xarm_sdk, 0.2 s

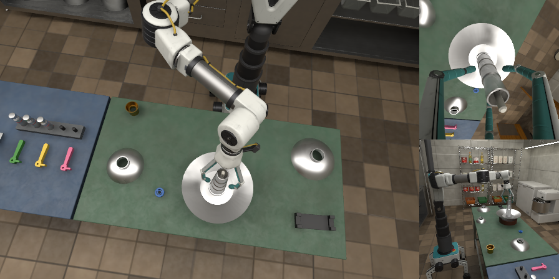R 726 -188 254, 20 -5 -98, 95 -23 20, 74, tips 0 -43 199, 38 22 199, -37 22 199. Base. Camera 913 -261 1105, -35 3 -93, -3 100 5
arm.set_servo_cartesian([725.9, -188.2, 253.9, 168.4, -0.1, 76.2])
arm.set_gripper_position(358)
arm.move_thumb(0.0, -43.1, 199.4)
arm.move_index(37.5, 21.9, 199.2)
arm.move_middle(-37.3, 21.8, 199.3)
base.move(0.0, 0.0, 0.0)

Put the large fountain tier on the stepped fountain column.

arm.set_servo_cartesian([709.7, -183.9, 266.4, 168.4, 0.0, 76.2])
arm.set_gripper_position(359)
arm.move_thumb(0.0, -42.2, 199.2)
arm.move_index(37.9, 21.9, 199.3)
arm.move_middle(-37.4, 22.4, 199.1)
